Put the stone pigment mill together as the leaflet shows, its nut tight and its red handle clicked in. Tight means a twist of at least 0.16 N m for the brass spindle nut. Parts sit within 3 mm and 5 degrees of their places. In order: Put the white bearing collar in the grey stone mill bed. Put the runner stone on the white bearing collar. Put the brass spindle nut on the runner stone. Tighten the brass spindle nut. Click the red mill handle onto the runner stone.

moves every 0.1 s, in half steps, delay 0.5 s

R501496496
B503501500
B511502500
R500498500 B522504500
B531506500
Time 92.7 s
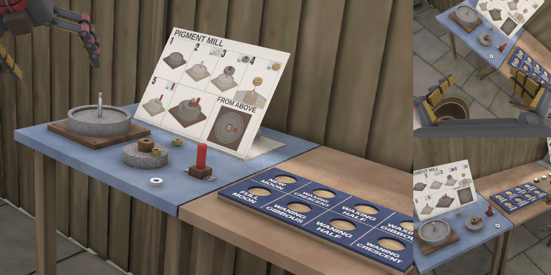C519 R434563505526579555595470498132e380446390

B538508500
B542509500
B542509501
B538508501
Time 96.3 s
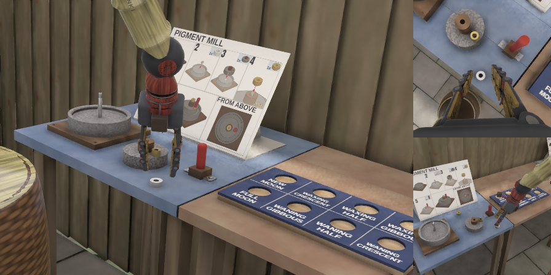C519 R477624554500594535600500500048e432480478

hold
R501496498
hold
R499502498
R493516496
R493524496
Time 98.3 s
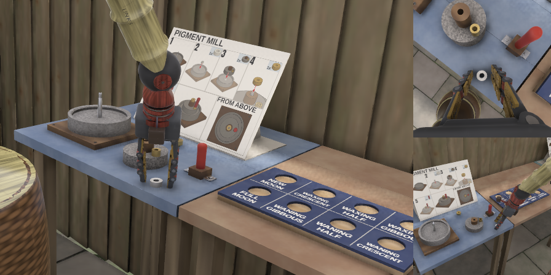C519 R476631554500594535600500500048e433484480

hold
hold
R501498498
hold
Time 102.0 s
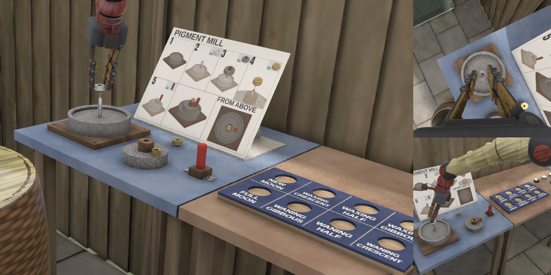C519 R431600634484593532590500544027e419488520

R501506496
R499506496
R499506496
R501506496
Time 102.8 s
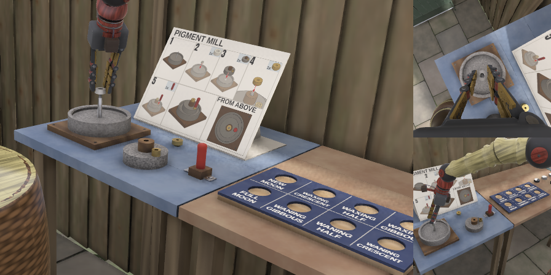C519 R431604635484593532590500544027e419490521

R501506496
R501504496
hold
hold
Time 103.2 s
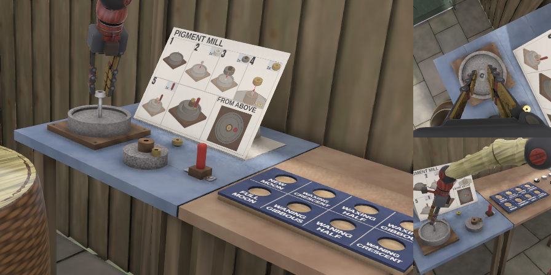C519 R431606635484593532590500544027e419491522

hold
hold
R501506498
R501516498
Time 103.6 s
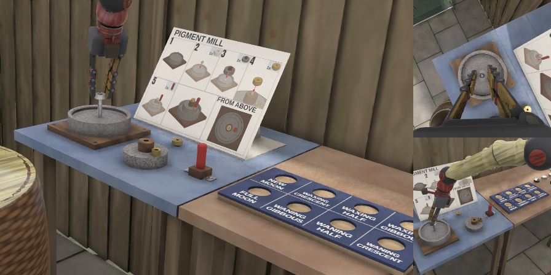C519 R431607635484593532590500544027e420492522

R501528498
R501532498
R501532498
R501530498
R501524498
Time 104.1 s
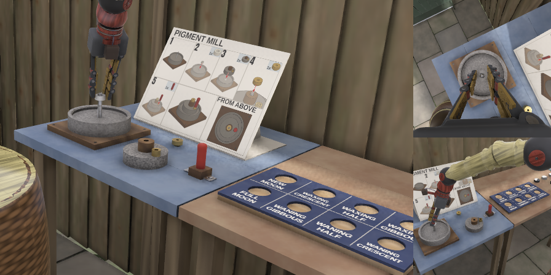C519 R431609635484593532590500544027e420493523

R501520498
R501512498
R501504498
R501498498
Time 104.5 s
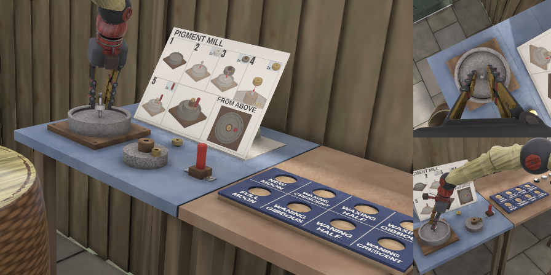C519 R431616635484593532590500544027e420497525

hold
R501498498
hold
R501496498
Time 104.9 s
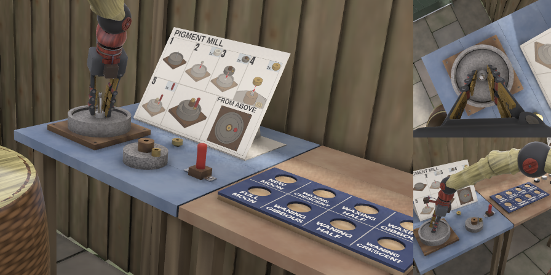C519 R431620635484594531590500544027e420499526

hold
hold
hold
R501496498500500500517
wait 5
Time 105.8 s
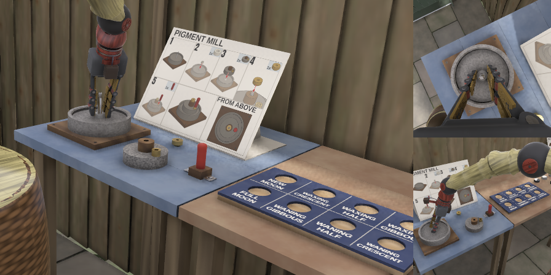C519 R431620635484594532590500544027e420499526

hold
hold
hold
hold
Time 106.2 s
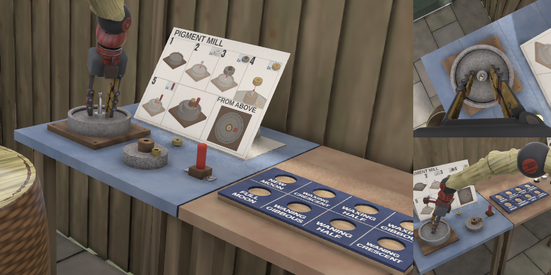C519 R431620635484594532590500544044e420499526

R500496494
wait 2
R501496496
hold
R501496496500500500514
R501488496
R501476496
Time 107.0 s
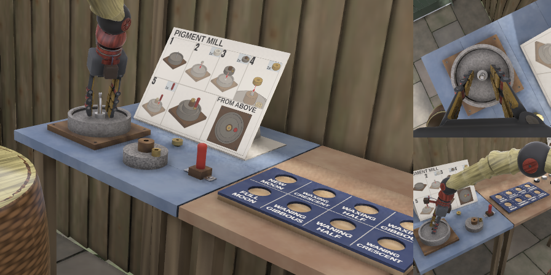C519 R431620635484594532590500544044e420498526

R510458486504504501500
R522446467506508502500
R540444443506512502500
R555454427507514504500
R562472416507514504500
R565484413507516504500
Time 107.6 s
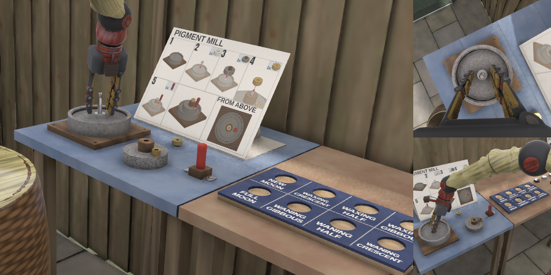C519 R432616634484593532590500543049e420495524

R565492413506516502500
R565496413506516502500
R565502413508514502500
R565506413508514502500
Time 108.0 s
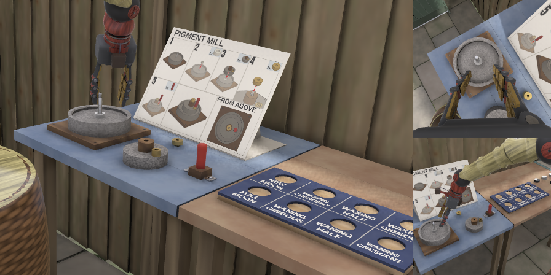C519 R442607620486591539594500535058e424484511

R561514422506514502500
R551518434504514501500
R534520454504510501500
R521516471
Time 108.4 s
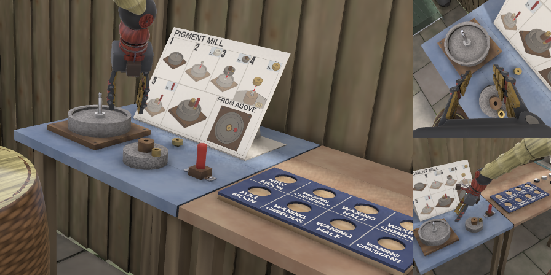C519 R455607603489588546597500524058e427479497

R508508486501502498500
hold
Re499514502
R501496496
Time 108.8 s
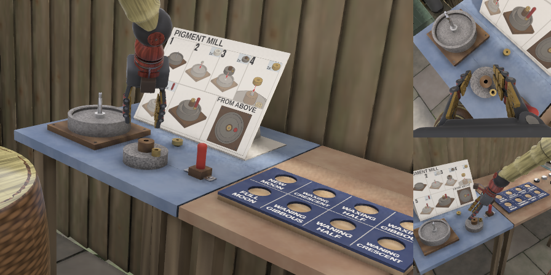C519 R465611589492586550599500515058e430480489

hold
R501498496
R501508498
R501518498
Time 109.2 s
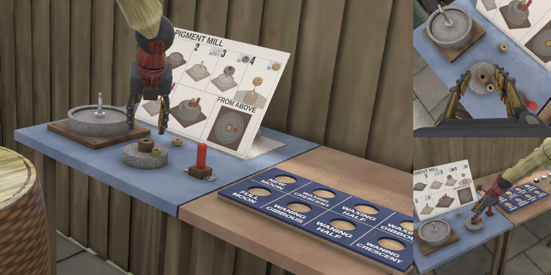C519 R466612588493586551599500514058e430481488

R501528496
R503532497
R502528499
R501524498
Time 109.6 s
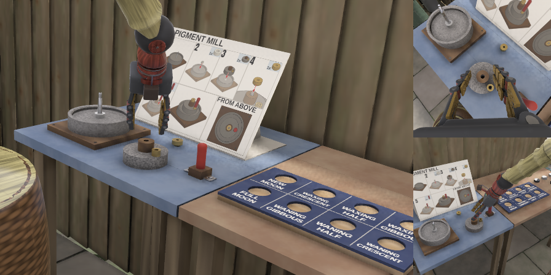C519 R467613588493586551599499514058e430481488

R501514498
R499508496
hold
hold
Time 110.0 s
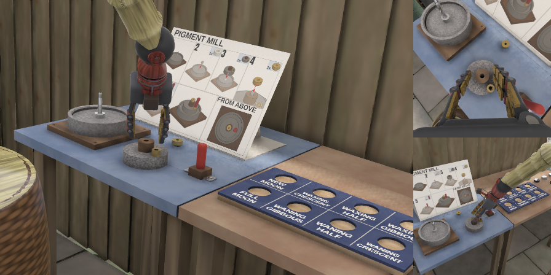C519 R467620588493586550599500514058e431486490

hold
R501498498500500500460
R501498498500500500460
R501496498500500500460
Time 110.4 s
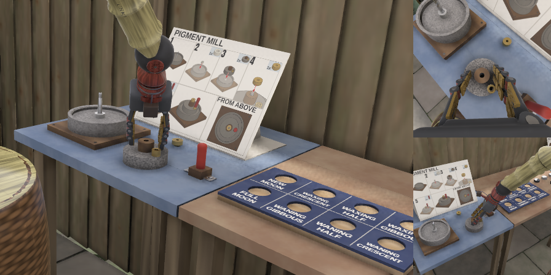C519 R467622588493586551599500514058e432488490

hold
hold
R501496496502500501460
R501498496502500501460e502510501
R501498496500500500490e501510502
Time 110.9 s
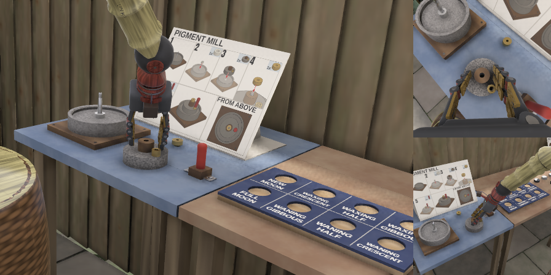C519 R467623588493586550599500514058e432488490

R501498496500500500490
R501498496500500500490
hold
hold
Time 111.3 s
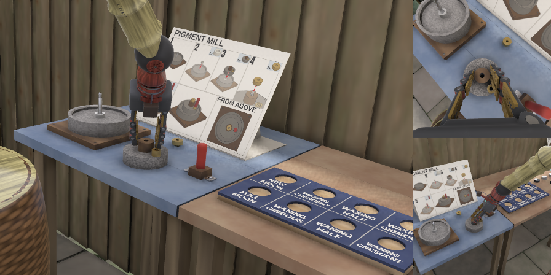C519 R467622588493586551599500514040e431488490

hold
hold
hold
hold
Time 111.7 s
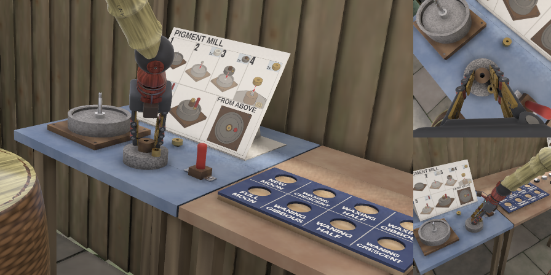C519 R467622588493586551599500514039e431489489

hold
R501488498
R498476499
R491454510500498500500
R482432524
R467418542500494500500
R454416557500492500500
R449418568502494501500
R446422572502494501500
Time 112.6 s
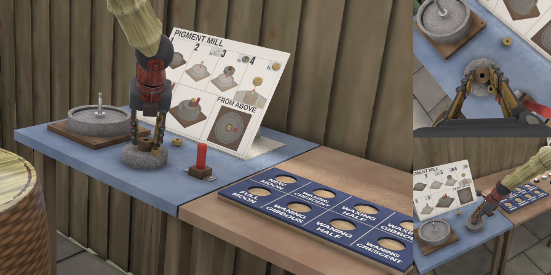C519 R466619588493586550599500514039e430486489

R442422570502492501500
R442424570502492501500
R441430574504494501500
R438440578504494501500
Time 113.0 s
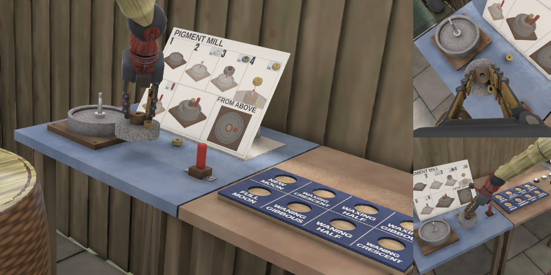C519 R458605600491586549598500518039e427477493

R435460579502494501500
R438482578502494501500
R451512561502494501500
R468534538
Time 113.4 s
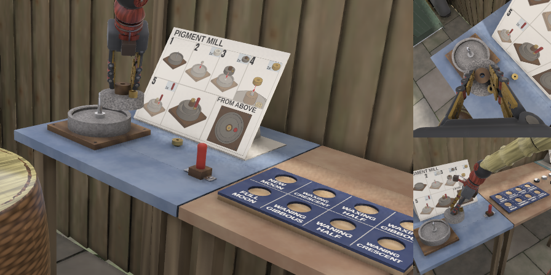C519 R446591615488586549597500523039e422472499

R485536514502496501500
R498524501
R504506495502500501500
hold
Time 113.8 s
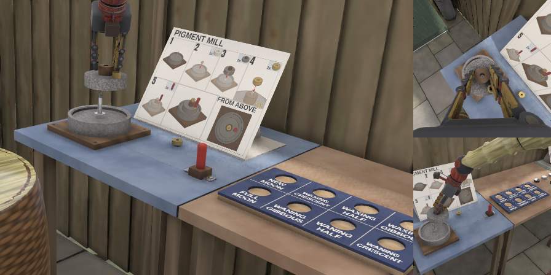C519 R433589632486587548596500527039e418476509

hold
hold
R501494496
R501496496
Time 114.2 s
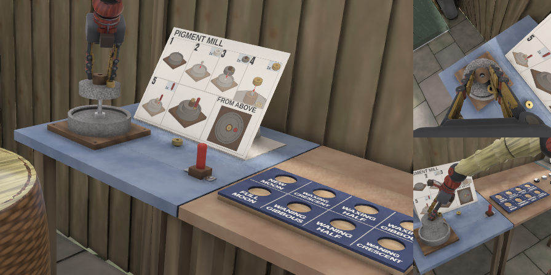C519 R431596634485586548596500529039e418480513

R504498495
R504500495502500501500
R501500496
R499500496
